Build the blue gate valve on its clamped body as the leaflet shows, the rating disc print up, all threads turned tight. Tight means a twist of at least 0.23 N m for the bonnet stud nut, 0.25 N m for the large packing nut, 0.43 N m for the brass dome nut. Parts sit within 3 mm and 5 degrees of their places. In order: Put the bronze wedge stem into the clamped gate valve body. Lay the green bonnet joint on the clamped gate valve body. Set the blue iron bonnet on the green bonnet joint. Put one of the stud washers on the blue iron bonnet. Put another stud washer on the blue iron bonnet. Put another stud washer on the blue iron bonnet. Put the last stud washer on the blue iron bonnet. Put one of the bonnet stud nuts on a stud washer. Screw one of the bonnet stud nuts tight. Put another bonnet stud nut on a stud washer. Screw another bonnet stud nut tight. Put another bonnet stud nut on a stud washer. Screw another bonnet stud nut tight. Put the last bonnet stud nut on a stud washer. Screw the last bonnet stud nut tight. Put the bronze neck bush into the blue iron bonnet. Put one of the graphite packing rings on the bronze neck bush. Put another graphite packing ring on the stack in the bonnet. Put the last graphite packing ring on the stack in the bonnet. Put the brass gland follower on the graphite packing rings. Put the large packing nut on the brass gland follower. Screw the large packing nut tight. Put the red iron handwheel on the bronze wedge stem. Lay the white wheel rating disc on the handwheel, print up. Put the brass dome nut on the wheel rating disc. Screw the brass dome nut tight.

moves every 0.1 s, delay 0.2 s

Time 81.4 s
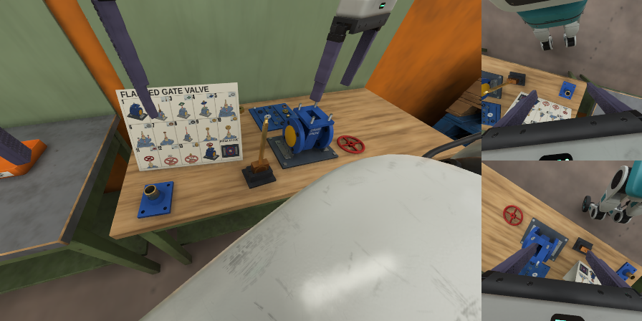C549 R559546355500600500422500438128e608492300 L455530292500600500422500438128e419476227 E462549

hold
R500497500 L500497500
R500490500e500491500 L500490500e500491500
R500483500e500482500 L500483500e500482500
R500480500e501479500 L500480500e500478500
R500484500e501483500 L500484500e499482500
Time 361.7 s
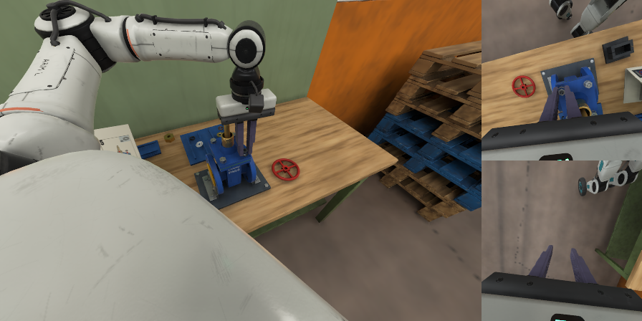C549 R665551199500600500455500589046e601490159 L504584336500600500403500476016e429517339 E540549

L499500500500552500500
L500500500500553500500
L500500500500553501500e501501501
L500500500500552500500
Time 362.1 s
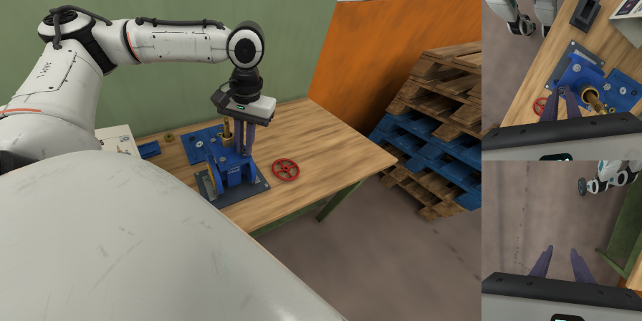C549 R665551199500600500455500589046e601490159 L503584336500600500410500543016e428518339 E540549

L500500500500553500500
L500500500500553501500e501502501
L500500500500553500500
L500500500500553500500e501501500
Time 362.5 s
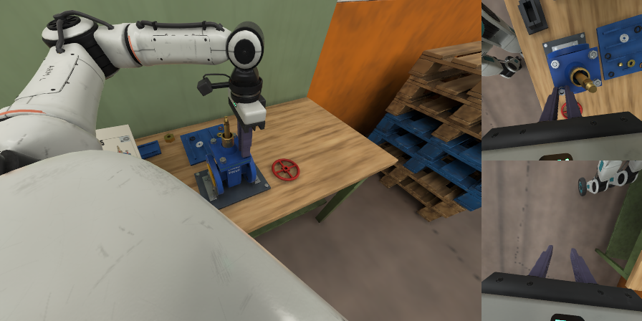C549 R665551199500600500455500589046e601490159 L503585337500600500477500597016e428520339 E540549

L500500500500552500500
L501500500500552500500
L501500500500553500500e502499500
L501500499500553500500
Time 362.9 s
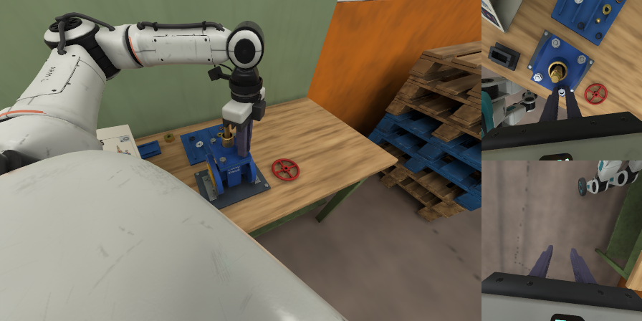C549 R665551199500600500455500589046e601490159 L503585337500600500553500585016e428521339 E540549

L501500499500553500500
L501500499499553500500
L501500499499553500500
L501500499500553500500e500499500
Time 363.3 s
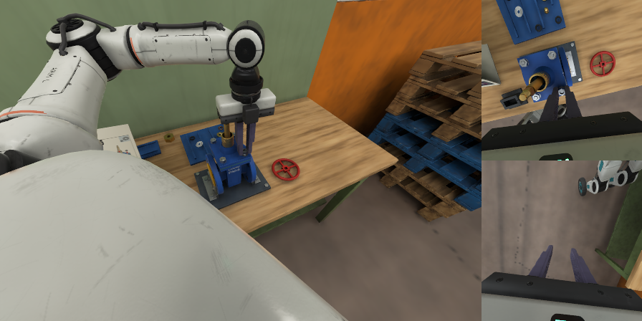C549 R665551199500600500455500589046e601489159 L503584337500600500598500522016e428521340 E540549

L501500499500552500500
L500500499500552500500
L500500499500553500500
L500500499500549501510
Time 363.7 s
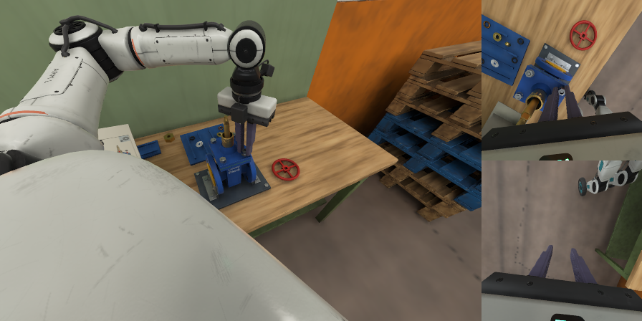C549 R665551199500600500455500589046e601489159 L504584337500600500589500454016e429522340 E540549

L500500499500531501500
L500500499499511500500
hold
hold
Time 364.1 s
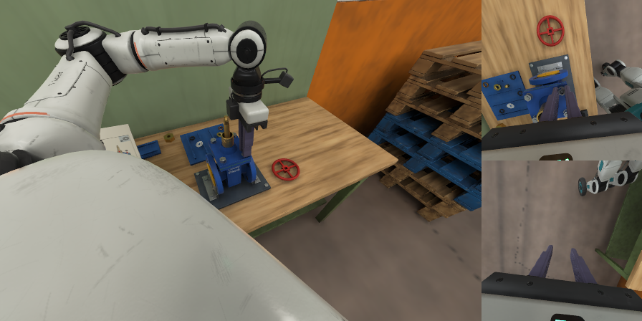C549 R665551199500600500455500589046e601489159 L504584337500600501533501406016e429524340 E540549

hold
hold
hold
L500500500500478500500e499494499
L500500500501455500500
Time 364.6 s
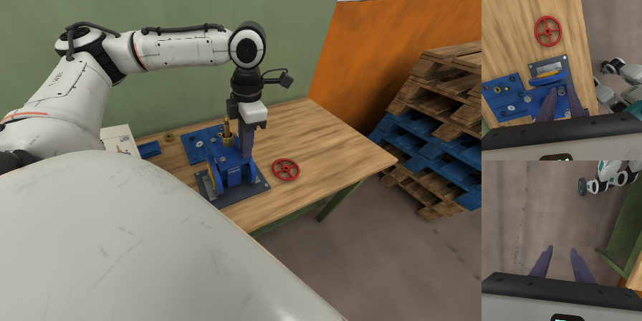C549 R665551199500600500455500589046e601489159 L504584337500600500532500405026e429524340 E540549

L500500500501447500500
L500500500500447500500
L499500500500447500500
L499500500500446500500e499495499
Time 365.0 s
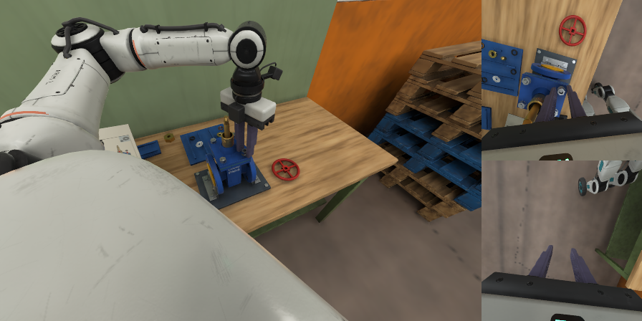C549 R665551199500600500455500589046e601489159 L504585337500600500581500442026e429522340 E540549

L500500500500446500500
L500500500500447500500
L500500500500447500500
L499500500500446500500e500496499
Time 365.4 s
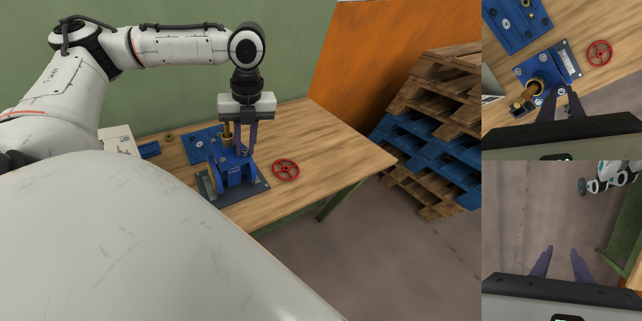C549 R665551199500600500455500589046e601490159 L504585337500600500600500509026e429521340 E540549

L499500500500446500500
L500500500500447500500
L500500500500447500500
L500500500500446500500e501495499
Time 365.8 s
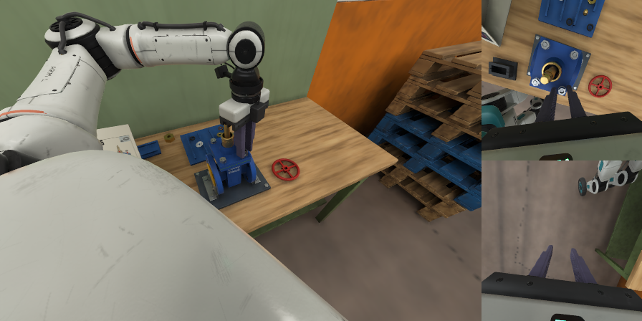C549 R665551199500600500455500589046e601490159 L503585337500600500555500584026e428520340 E540549

L500500500500446500500
L500500500500447500500
L500500500500447500500
L500500500500447500500e502497500
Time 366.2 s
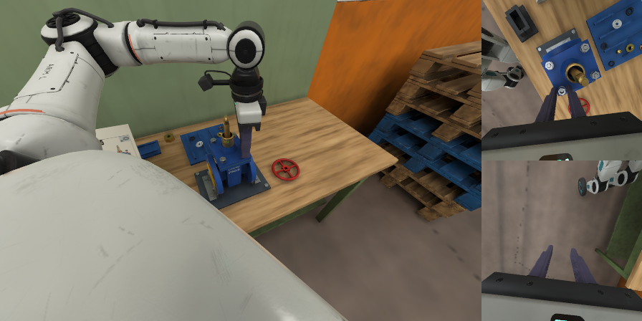C549 R665551199500600500455500589046e601490159 L503584337500600500477500597026e428519339 E540549

L500500499500446500500
L500500499500446500500
L500500500500447500500e500496499
L500500500500447500500
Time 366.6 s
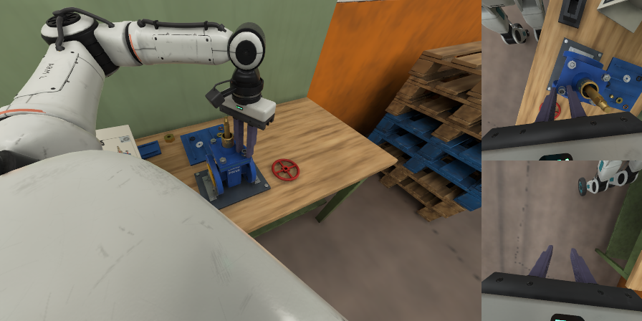C549 R665551199500600500455500589046e601490159 L503585337500600501414500551026e428519339 E540549

L500500500500446500500
L500500500500446500500e499496499
L500500500500447499500
L500500500500450499500
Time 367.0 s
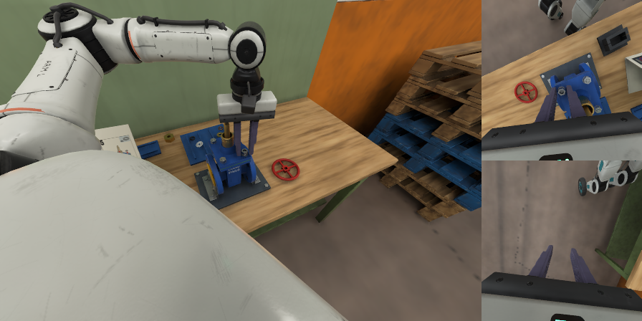C549 R665551199500600500455500589046e601490159 L503585337499600500404499473026e429517339 E540549

L500500500500469500500
L500500500500489500500
hold
L500500500500500500486
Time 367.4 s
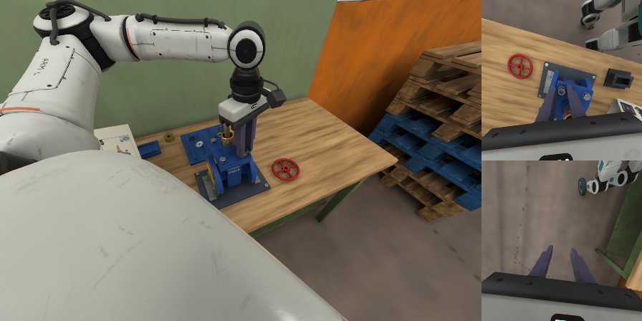C549 R665551199500600500455500589046e601489159 L503584337500600500434500425026e428516339 E540549

hold
hold
hold
hold
hold
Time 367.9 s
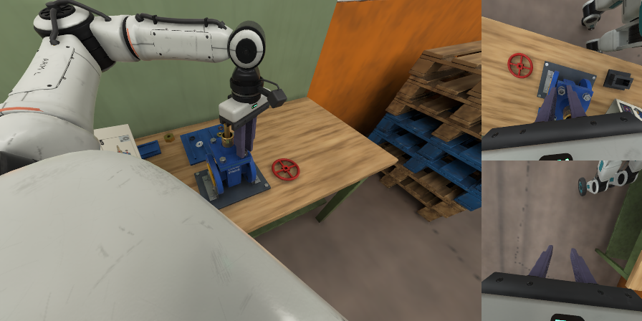C549 R665551199500600500455500589046e601489159 L503584337500600500434500425022e428516339 E540549

L500499500500504500500
L500499500500523500495
L500500500500543500500e500500500
L500500500500552500500
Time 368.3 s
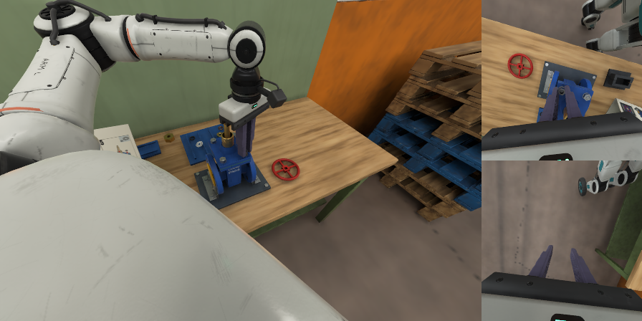C549 R665551199500600500455500589046e601489159 L503584337500600500432500426016e428516339 E540549

L500500500500553500500
L500500500500553500500e500501500
L500500500500554500500
L500500500500554500500
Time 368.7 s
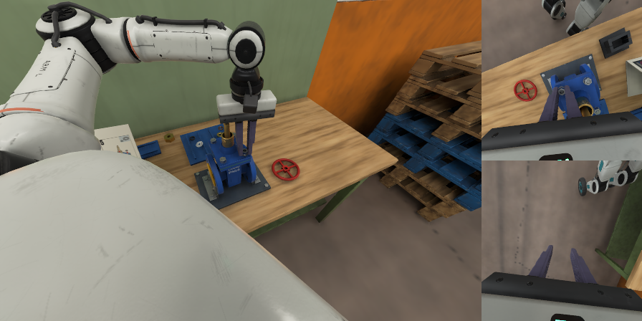C549 R665551199500600500455500589046e601489159 L503585337500600500401500488016e428517339 E540549

L500500500500553500500
L500500500500553500500e501500500
L500500500500554501500
L501500500500554500500
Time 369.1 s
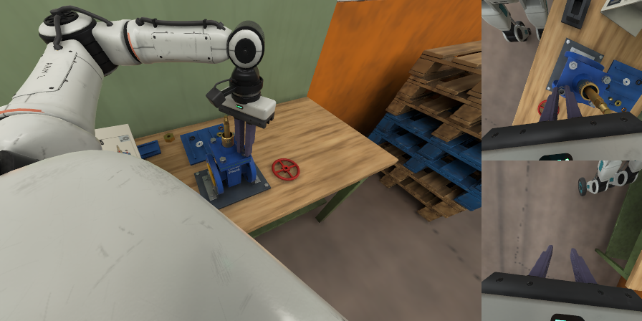C549 R665550199500600500455500589046e601489159 L503584337500600500423500564016e428519339 E540549

L501500500500554500500
L501500500500554500500
L501500499500554500500e499499500
L501500499500553500500
